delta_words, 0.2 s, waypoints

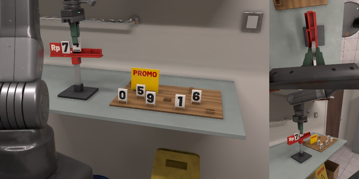R -232 188 1103, 6 100 -2, -26 0 -96, 9. Camera 419, 1 34 94, 100 -2 0

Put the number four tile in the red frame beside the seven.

R right 1 down 16 tipaway 0 open 17
